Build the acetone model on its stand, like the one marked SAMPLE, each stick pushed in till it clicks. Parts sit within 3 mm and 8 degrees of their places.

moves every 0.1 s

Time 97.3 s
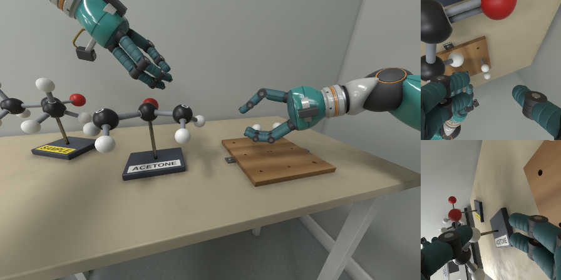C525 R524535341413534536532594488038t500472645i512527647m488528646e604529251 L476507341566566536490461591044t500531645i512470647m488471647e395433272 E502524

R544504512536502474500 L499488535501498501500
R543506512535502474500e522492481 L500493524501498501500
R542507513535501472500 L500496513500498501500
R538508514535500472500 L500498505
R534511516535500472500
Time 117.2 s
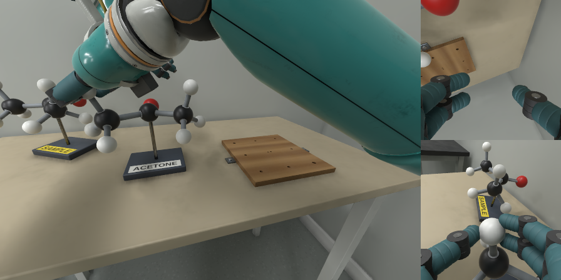C525 R453513315421536550539467586017t500482644i512516646m488516646e566524275 L476502355563567538488460591044t500531645i512470647m488471647e400434277 E502524

R504514505
hold
hold
R503510504
R502505503
R501502502
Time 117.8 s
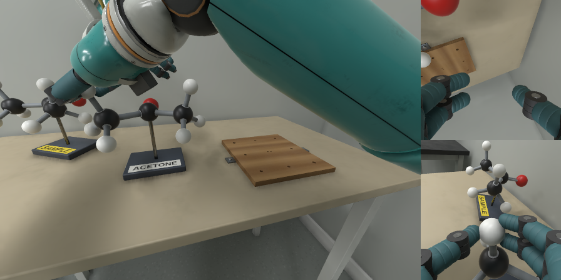C525 R453513315422537550539468586017t500482644i512516646m488516646e565524275 L476502355563567538488460591044t500531645i512470647m488471647e400434277 E502524

R500498500e499494504
R500497500
R500496500
R500496499
hold
hold
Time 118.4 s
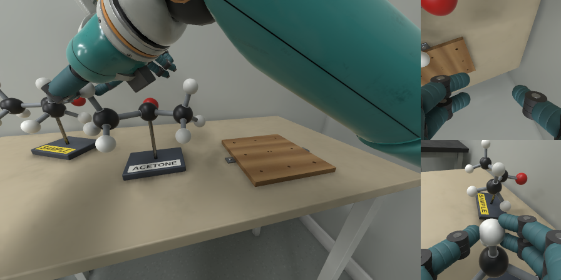C525 R453513315423539550540468586017t500482644i512516646m488516646e565522276 L476502355563567538488460591044t500531645i512470647m488471647e400433276 E502524

Rt500526487i500480491m500478491
Rt500509497i500493498m500492498
Rt500499500i500501500m500501500
Rt500498500i500502500m500502500
Rt500498500i500503500
Ri500503500m500500499
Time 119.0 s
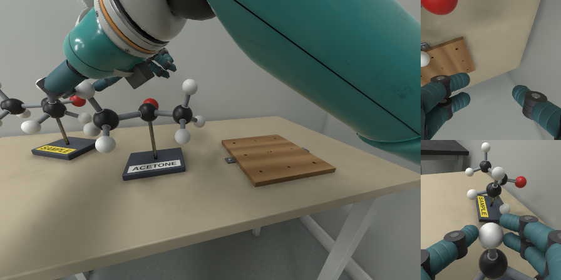C525 R453511315422538550540468586024t500479645i512518646m488520647e565522276 L476502355563567538488460591044t500531645i512470647m488471647e400433276 E502524

Rt500497500i500504500m500502499
R501502500t500495500i500508500m500507499
R503500499t500495500m500508499
R508497496m500506500
R512495493i500503500m500502500
